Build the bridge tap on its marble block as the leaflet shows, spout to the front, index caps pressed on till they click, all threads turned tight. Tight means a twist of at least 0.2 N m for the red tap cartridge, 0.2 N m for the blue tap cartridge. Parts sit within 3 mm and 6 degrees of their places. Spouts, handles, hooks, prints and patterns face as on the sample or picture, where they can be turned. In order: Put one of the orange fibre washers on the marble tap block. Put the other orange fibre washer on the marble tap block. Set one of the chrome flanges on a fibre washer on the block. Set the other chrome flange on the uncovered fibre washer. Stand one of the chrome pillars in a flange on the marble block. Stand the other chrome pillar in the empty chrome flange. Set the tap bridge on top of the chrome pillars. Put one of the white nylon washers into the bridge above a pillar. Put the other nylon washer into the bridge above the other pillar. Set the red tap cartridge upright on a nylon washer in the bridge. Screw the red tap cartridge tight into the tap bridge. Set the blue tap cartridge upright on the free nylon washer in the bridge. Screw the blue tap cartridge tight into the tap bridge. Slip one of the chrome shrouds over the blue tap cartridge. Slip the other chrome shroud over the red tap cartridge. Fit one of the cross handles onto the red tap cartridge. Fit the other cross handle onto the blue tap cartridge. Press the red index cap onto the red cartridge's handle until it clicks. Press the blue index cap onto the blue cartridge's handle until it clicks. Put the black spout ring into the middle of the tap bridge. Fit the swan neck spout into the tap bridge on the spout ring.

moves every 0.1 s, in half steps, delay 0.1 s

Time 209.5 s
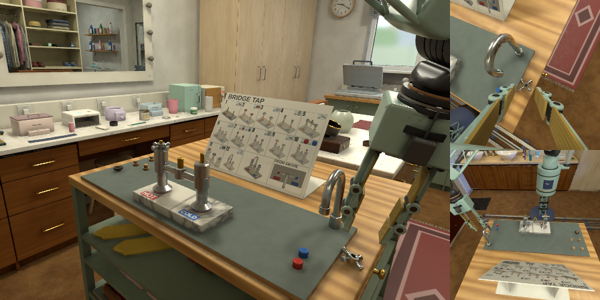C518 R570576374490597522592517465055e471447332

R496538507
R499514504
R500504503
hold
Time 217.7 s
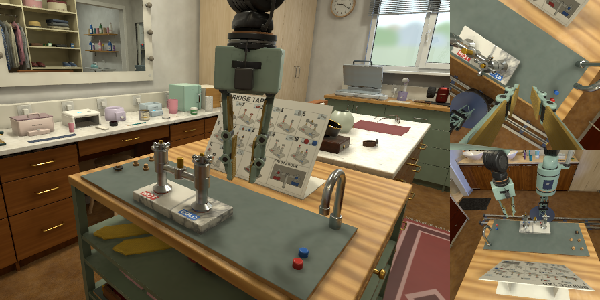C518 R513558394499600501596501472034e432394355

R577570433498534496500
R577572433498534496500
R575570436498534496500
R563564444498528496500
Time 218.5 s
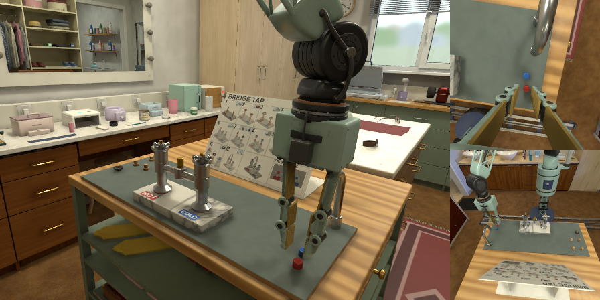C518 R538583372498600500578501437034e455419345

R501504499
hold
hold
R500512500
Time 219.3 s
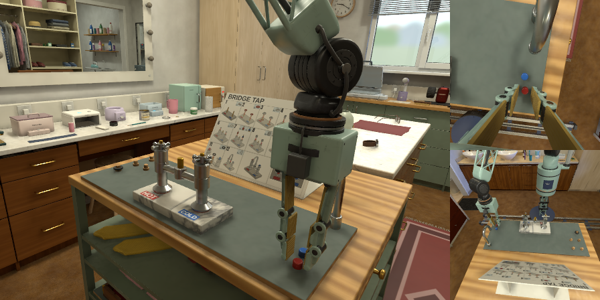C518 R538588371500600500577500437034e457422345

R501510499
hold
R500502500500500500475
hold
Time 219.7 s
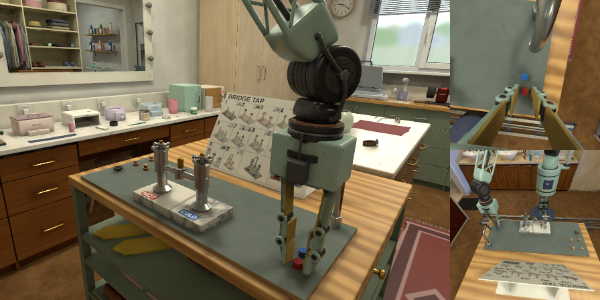C518 R538590371500600500577500437034e457423345

hold
hold
hold
hold
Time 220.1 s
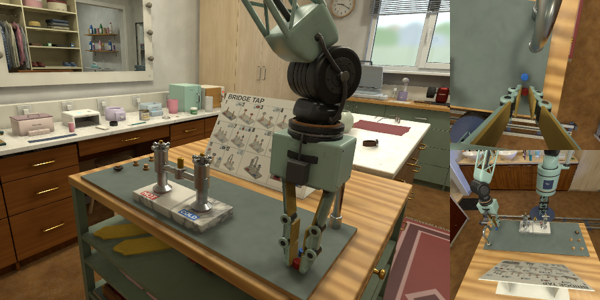C518 R538590371500600500577500437018e457424345

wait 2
R499482501
R495462506
R476436519
R459418535
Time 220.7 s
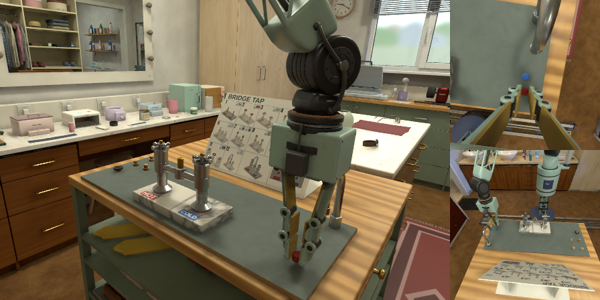C518 R537585372501600500577500437018e456421345

R449406545
R446402548
R446404548
R443404548
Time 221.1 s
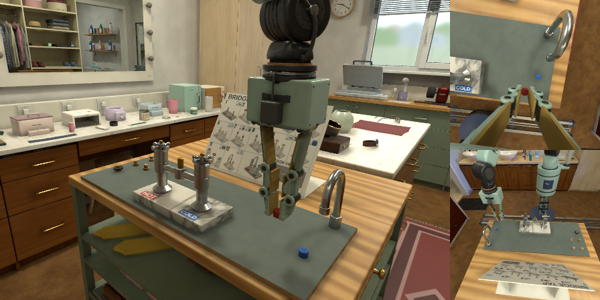C518 R526566381502600500577498437018e444405348

R441410551
R432422557
R423442567
R414460573
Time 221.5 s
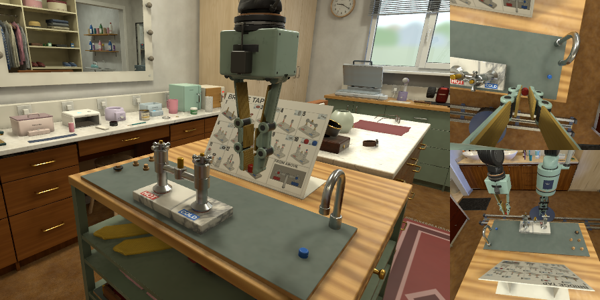C518 R513547393502600500577499437018e430391352

R412480579
R409492579
R408500580
R408502580
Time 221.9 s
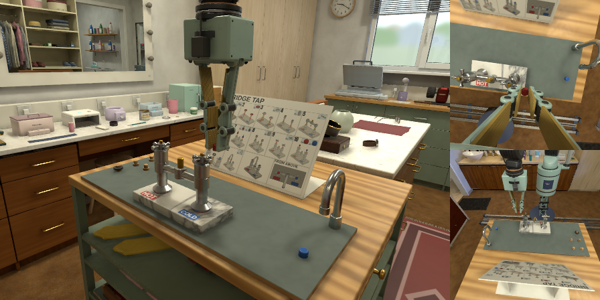C518 R494543409502600500577498437018e418383360

R408500580
R408500580
R409500579
R414502576
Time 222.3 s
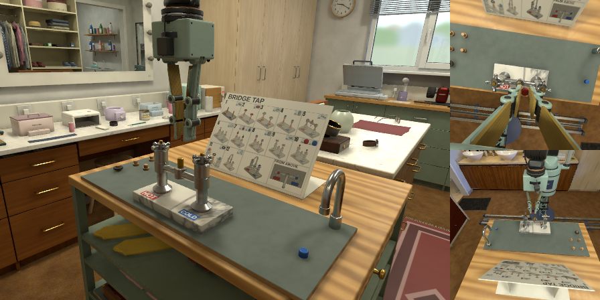C518 R474543426502600499577498437018e407380369

R424504566
R439508553
R466516531
R486522512
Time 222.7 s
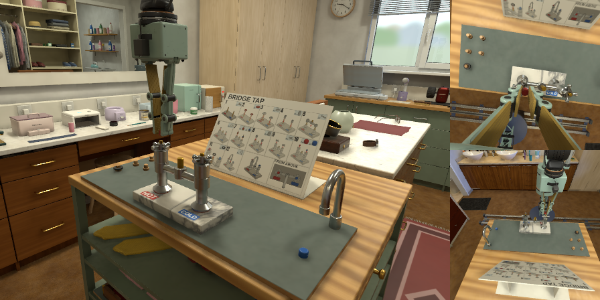C518 R460544438502600499577498437018e398379377

R499516501
hold
hold
hold
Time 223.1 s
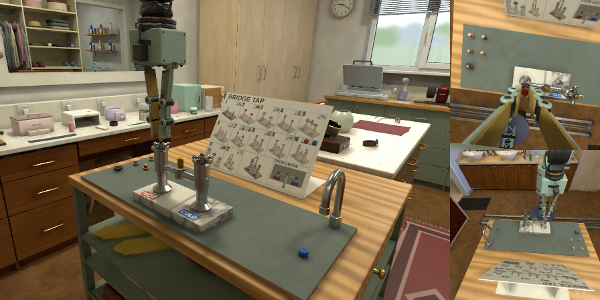C518 R459547439500600500577500437018e399380379

R500506500
R500510500
R500514500
R500512500
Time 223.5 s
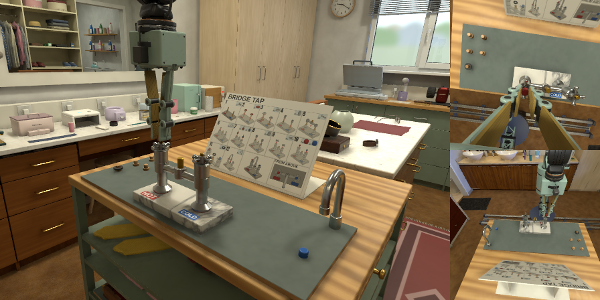C518 R459548439500600500577500437018e399381379

R500514500
R500516500
R500520500
R500524500
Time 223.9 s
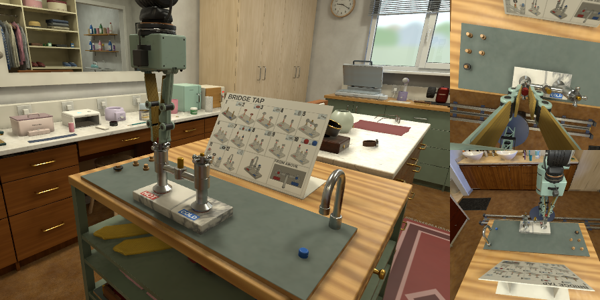C518 R459550439500600500577500437018e400382380

hold
hold
R500512500
R500504500500500500514
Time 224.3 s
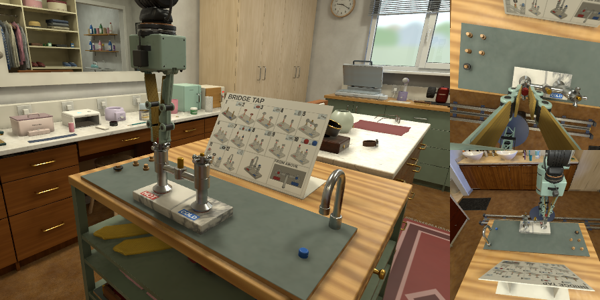C518 R459550439500600500577500437018e400382380

R500502500
hold
hold
hold
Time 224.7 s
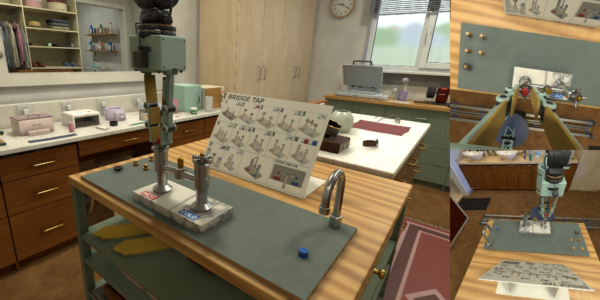C518 R459550439500600500577500437033e400382380

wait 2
R501482499
R508464494
R533446476
R564446456
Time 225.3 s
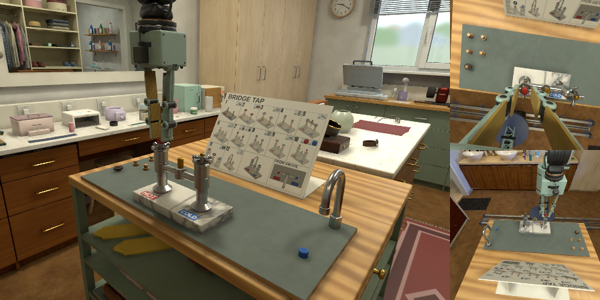C518 R459548439501600500577500437033e399380378

R586458438
R596476431
R601492431
R600500429
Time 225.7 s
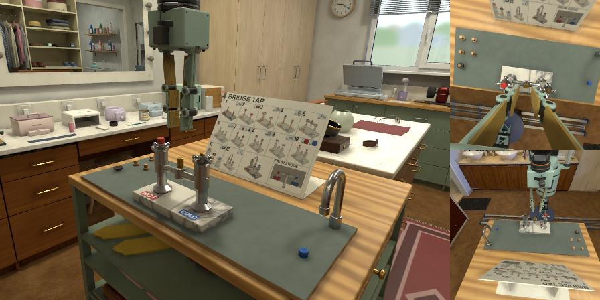C518 R473538429500600501577500437033e405378369

R600500429
R601502428
R603506429
R600512429
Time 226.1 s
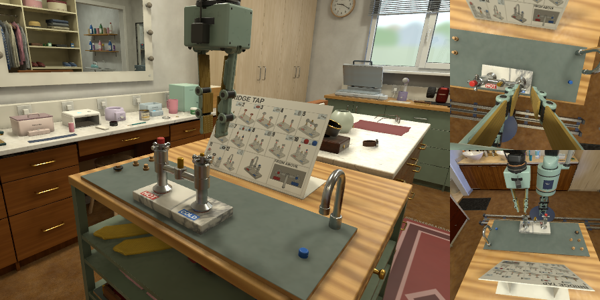C518 R497537412499600501577501437033e417383361

R597528432
R592546435
R582568442
R569586450
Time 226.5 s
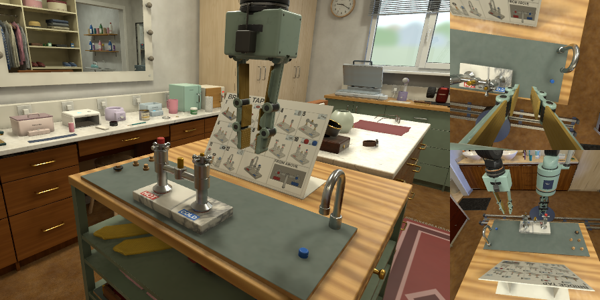C518 R518542398499600501577502437033e431392354

R562596454
R560600460
R557602460
R554600463
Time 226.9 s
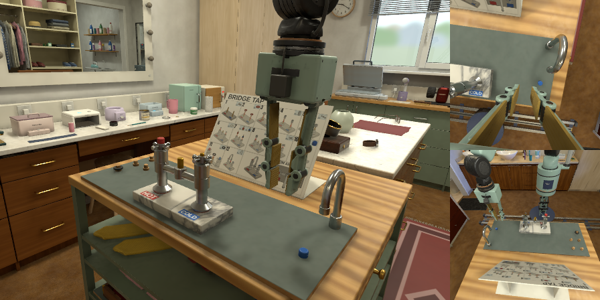C518 R530558389498600500577502437033e445408351

R544590468
R533574476
R521552487
R511534494498500496500
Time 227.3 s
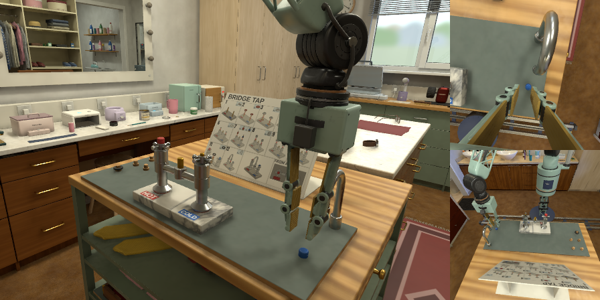C518 R542580381498600500577501437033e455423349

R504516498
hold
R499500501
hold
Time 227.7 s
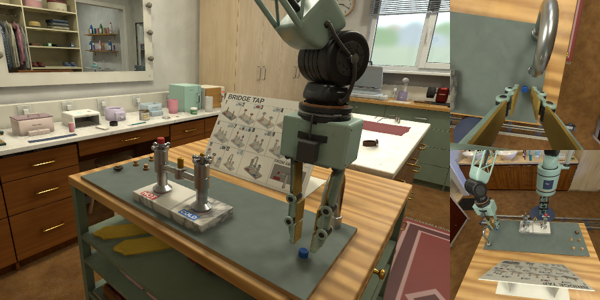C518 R543584380500600500577500437033e457426349

hold
hold
R499510499
R499522499
